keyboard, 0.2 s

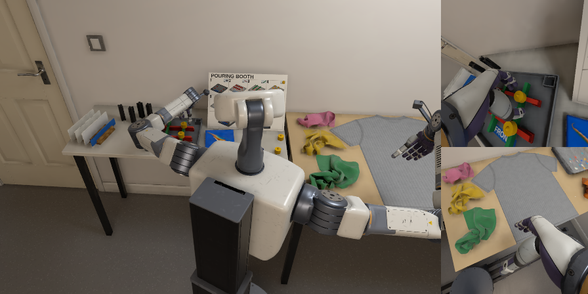R 656 771 865, -54 84 3, 68 42 60, 96, tips 15 -12 123, 21 106 124, 4 106 125, -13 107 122, -28 104 102. L -192 959 1362, 2 100 3, 64 1 -77, 54, tips 15 -11 125, 24 -81 125, 7 -79 125, -10 -41 59, -22 -40 54. Base. Camera 1846, 0 65 76, 100 1 0

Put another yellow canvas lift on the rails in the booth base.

L> d38 r9 s15 e4 index 0 2 1 little 1 1 -1
